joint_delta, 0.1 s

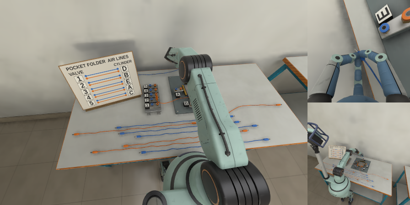R joints -3 71 50 -57 47 -79, 753 -113 867, 36 -59 -72, -36 63 -69, 2, tips 0 -5 143, 11 3 145, -10 3 145. Torso joints 315. Base. Head -5 60. Camera 36 205 1551, 50 -4 -87, -9 -100 0

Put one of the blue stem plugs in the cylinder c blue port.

R535396614568455460498t500507496i484494491m515494491 B500500500
